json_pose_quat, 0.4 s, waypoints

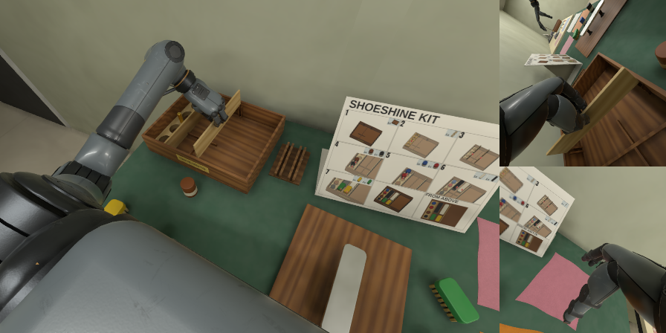R 461 -520 248, 0 0 -100, 100 0 0, 96, tips 17 -13 122, 29 106 123, 6 107 125, -18 107 121. L 525 381 131, 28 -1 -96, 1 100 -1, 0, tips 16 -37 123, 24 -54 124, 6 -53 124, -14 -42 56. Base. Head 29 56. Camera 112 34 662, 49 27 -83, 48 -88 0
{"right": {"position": [0.461, -0.520, 0.248], "rotation": [0.000, -0.707, -0.707, 0.000], "gripper": 0.096, "thumb": [0.017, -0.013, 0.122], "index": [0.029, 0.106, 0.123], "middle": [0.006, 0.107, 0.125], "ring": [-0.018, 0.107, 0.121]}, "left": {"position": [0.525, 0.381, 0.131], "rotation": [0.142, 0.005, 0.990, -0.005], "gripper": 0.000, "thumb": [0.016, -0.037, 0.123], "index": [0.024, -0.054, 0.124], "middle": [0.006, -0.053, 0.124], "ring": [-0.014, -0.042, 0.056]}, "base": [0.000, 0.000, 0.000], "head": [0.498, 0.978]}

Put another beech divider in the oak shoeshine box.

{"left": {"position": [0.526, 0.380, 0.120], "rotation": [0.140, 0.013, 0.990, -0.008], "thumb": [0.021, -0.065, 0.109], "index": [0.023, -0.040, 0.117], "middle": [0.006, -0.039, 0.116], "ring": [-0.013, -0.042, 0.057]}, "head": [0.492, 0.978]}
